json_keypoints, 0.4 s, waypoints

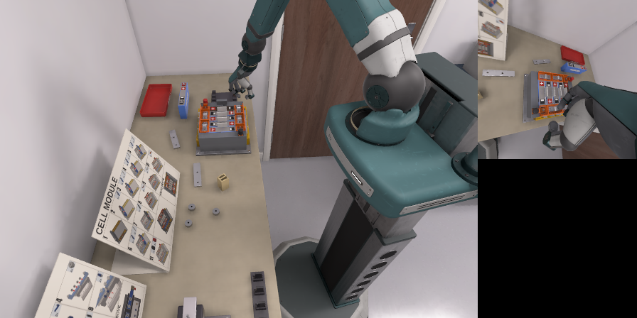R 261 -448 281, -24 23 -94, 52 -79 -33, 17, tips 17 24 107, 17 69 107, 6 44 75. Base. Camera 495 425 936, -16 -65 -74, -97 25 -1
{"arm": {"points": [289.6, -476.3, 394.3, 251.3, -433.8, 287.2, 270.7, -463.1, 275.1], "thumb": [17.2, 24.3, 106.7], "index": [17.2, 69.2, 107.4], "middle": [6.1, 43.7, 74.7]}, "base": [0.0, 0.0, 0.000]}

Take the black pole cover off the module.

{"arm": {"points": [293.4, -466.5, 294.8, 250.9, -439.0, 184.4, 273.5, -467.0, 175.0], "thumb": [17.0, 24.7, 107.0], "index": [17.2, 69.2, 107.3], "middle": [6.1, 43.7, 75.1]}}
